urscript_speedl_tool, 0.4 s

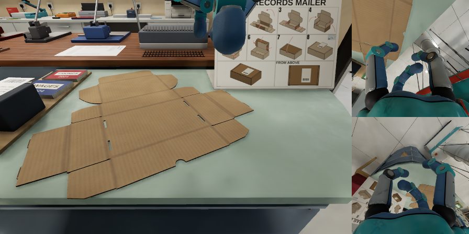R 453 -37 146, 0 100 0, -100 0 3, 0, tips 0 -13 121, 40 0 123, 0 -17 87, -96 0 108. L 29 29 188, 0 100 0, 100 0 -2, 0, tips 0 12 119, 40 0 123, 0 17 87, -97 0 107. Base. Head 1 35. Camera 1002, 0 58 81, 100 0 0

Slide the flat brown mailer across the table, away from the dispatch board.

speedl(in_tool([-0.042, 0.051, 0.022, 0.08, -0.23, -0.41]), a=5) # right
rq_move(255) # right
set_thumb([0.000, 0.000, 0.000]) # right
set_index([0.000, 0.000, 0.000]) # right
set_middle([0.000, 0.000, 0.000]) # right
set_ring([0.000, 0.000, 0.000]) # right
speedl(in_tool([0.008, -0.034, 0.011, -0.17, 0.04, -0.32]), a=5) # left
rq_move(254) # left
set_thumb([0.000, 0.000, 0.000]) # left
set_index([0.000, 0.000, 0.000]) # left
set_middle([0.000, 0.000, 0.000]) # left
set_ring([0.000, 0.000, 0.000]) # left
set_base([0.000, 0.000, 0.000])
set_head([0.00, 0.00])
